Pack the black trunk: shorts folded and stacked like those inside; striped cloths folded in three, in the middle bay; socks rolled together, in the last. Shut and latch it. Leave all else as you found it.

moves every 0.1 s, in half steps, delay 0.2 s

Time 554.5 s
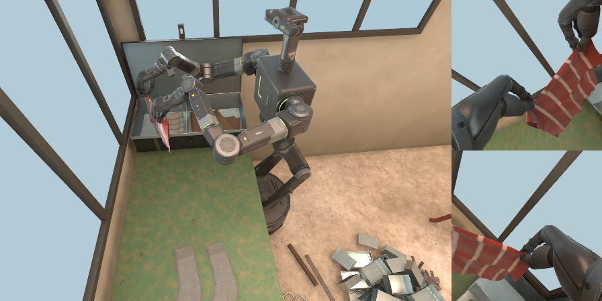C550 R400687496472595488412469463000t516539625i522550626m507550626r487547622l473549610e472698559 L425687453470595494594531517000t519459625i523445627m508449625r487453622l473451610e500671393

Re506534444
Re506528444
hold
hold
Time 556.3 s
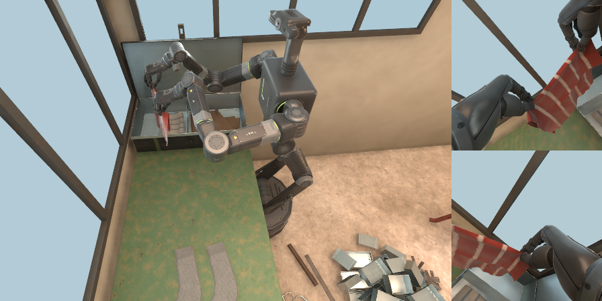C550 R406687514470595492408469477000t516540625i522550626m507550626r487547622l473549610e484707550 L425687468469595499595531502000t519459625i523445627m508449625r487453622l473451610e491672396

B496523429
B496521434
B497518445
B498514459
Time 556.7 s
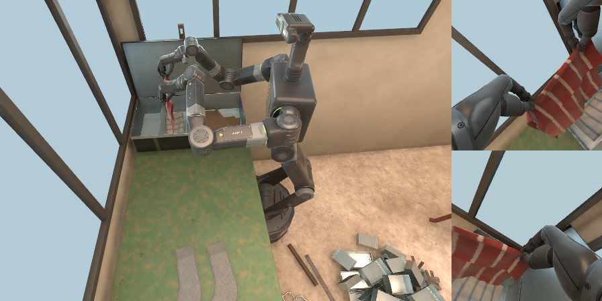C550 R419687537469595499405469497000t516540625i522550626m507550626r487547622l473549610e503707556 L427687488469595505593531482000t519459625i523445627m508449625r487453622l473451610e477672404

B499508475
hold
hold
hold
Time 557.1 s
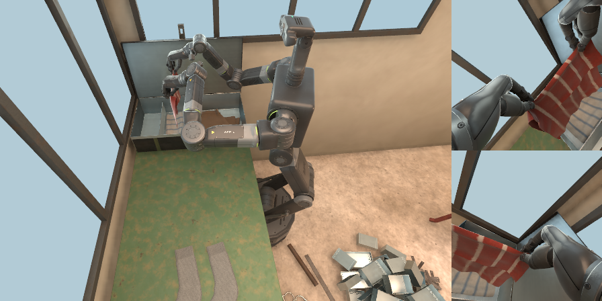C550 R426687546469595502405469507000t516540625i522550626m507550626r487547622l473549610e514707557 L430687497470595509591531472000t519458625i522445627m508449625r487453622l473451610e470671410

hold
hold
hold
hold
